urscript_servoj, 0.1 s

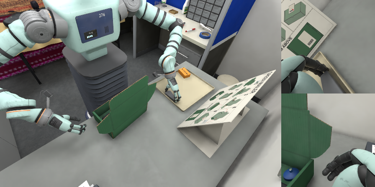R joints -4 73 -5 118 105 -44 34, 394 -292 946, -6 64 -77, 100 10 0, 30, tips 13 18 104, 18 60 105, 3 61 105. L joints 47 58 -65 110 47 -69 87, 482 201 838, 0 0 -100, -99 12 0, 78, tips 13 4 104, 18 -87 105, 3 -86 105. Torso joints 282. Base. Camera 771 -311 1484, -48 45 -75, 65 76 3
servoj([-0.0716, 1.2786, -0.0909, 2.0626, 1.8269, -0.7621, 0.5898]) # right
rq_move(160) # right
set_thumb([0.013, 0.018, 0.104]) # right
set_index([0.018, 0.060, 0.105]) # right
set_middle([0.003, 0.061, 0.105]) # right
servoj([0.8238, 1.0146, -1.1394, 1.9215, 0.8209, -1.2111, 1.5204]) # left
rq_move(9) # left
set_thumb([0.013, 0.004, 0.104]) # left
set_index([0.018, -0.087, 0.105]) # left
set_middle([0.003, -0.086, 0.105]) # left
set_torso([0.282])
set_base([0.000, 0.000, 0.0000])

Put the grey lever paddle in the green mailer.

rq_move(67) # left
set_thumb([0.014, -0.026, 0.103]) # left
set_index([0.017, -0.066, 0.107]) # left
set_middle([0.003, -0.076, 0.105]) # left
